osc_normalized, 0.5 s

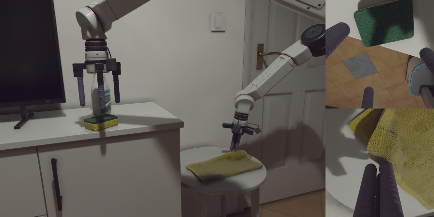R 675 -96 567, 13 8 -99, -98 15 -11, 8. L 701 559 889, 0 0 -100, 20 -98 0, 110. Camera 8 836 1020, 78 -58 -21, -60 -80 -3

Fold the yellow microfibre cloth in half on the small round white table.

[-0.088, 0.066, 0.112, 0.000, 0.000, 0.000, 1.00, 0.000, 0.001, 0.000, 0.000, 0.000, 0.000, -0.89]
